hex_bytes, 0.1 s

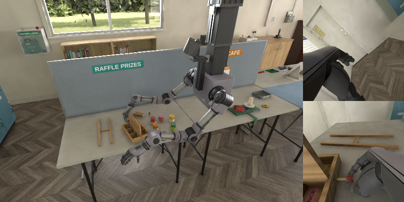R -245 996 1337, 23 76 -60, -97 9 -24, 4, tips 14 33 124, 22 60 125, 5 45 62, -12 43 56, -28 40 51. L -161 920 787, -36 90 -26, 86 42 29, 96, tips 15 12 123, 26 -105 124, 5 -106 125, -16 -106 122, -40 -102 103. Base. Camera 1789, -1 50 86, 100 2 0

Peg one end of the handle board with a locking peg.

800800800800800800FFF800800800800800800800800800800800800800800800800800800800800800000800800800800800800800800800800800800800800800800800800
